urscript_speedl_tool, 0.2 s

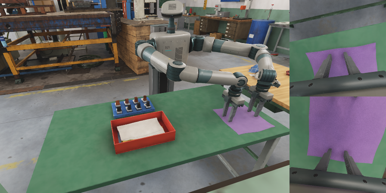R 502 639 802, 0 100 0, 22 0 -97, 45. L 689 639 846, 0 100 0, 22 0 -97, 44. Base. Camera 653, -1 51 86, 100 3 0

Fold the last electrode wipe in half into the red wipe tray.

speedl(in_tool([-0.003, 0.000, -0.001, 0.00, 0.00, 0.00]), a=5) # right
rq_move(185) # right
speedl(in_tool([0.000, 0.004, -0.006, -0.01, 0.01, 0.00]), a=5) # left
rq_move(183) # left
set_base([0.000, 0.000, 0.00])
